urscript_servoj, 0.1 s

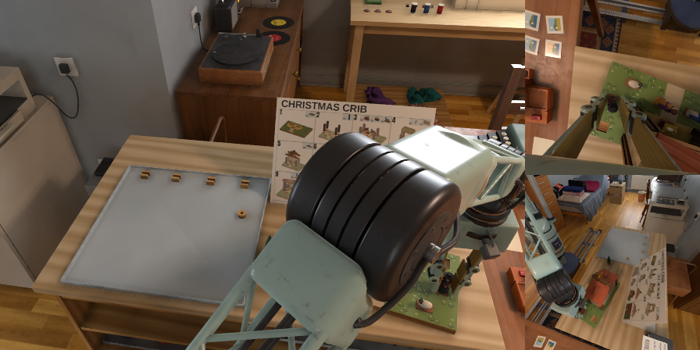R joints 38 53 68 0 59 -39, 796 -592 54, -1 1 -100, -2 100 1, 34. Torso joints 17. Base. Camera 185 -286 888, 73 13 -67, 16 -99 -2
servoj([0.6589, 0.9274, 1.1903, 0.0045, 1.0356, -0.6856])
rq_move(206)
set_torso([0.017])
set_base([0.000, 0.000, 0.0000])

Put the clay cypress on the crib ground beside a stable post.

servoj([0.6590, 0.8973, 1.1643, 0.0046, 1.0924, -0.6855])
set_base([0.000, 0.000, 0.0002])
